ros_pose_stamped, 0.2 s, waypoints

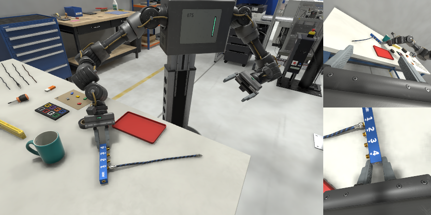R 542 -533 17, 65 2 -76, 3 -100 0, 25. L 467 57 167, 36 -93 -7, -85 -36 39, 110. Camera 1089 -442 560, -79 21 -57, 23 97 3
right_pose: {position: {x: 0.5423, y: -0.5335, z: 0.0166}, orientation: {x: -0.939, y: -0.014, z: -0.345, w: 0.006}}
right_gripper: {position: 0.0246}
left_pose: {position: {x: 0.4673, y: 0.0565, z: 0.1671}, orientation: {x: 0.673, y: -0.285, z: 0.476, w: 0.489}}
left_gripper: {position: 0.1100}

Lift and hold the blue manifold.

right_pose: {position: {x: 0.5423, y: -0.5333, z: 0.0161}, orientation: {x: -0.939, y: -0.014, z: -0.345, w: 0.006}}
right_gripper: {position: 0.0001}
left_pose: {position: {x: 0.4673, y: 0.0563, z: 0.1670}, orientation: {x: 0.673, y: -0.285, z: 0.476, w: 0.489}}
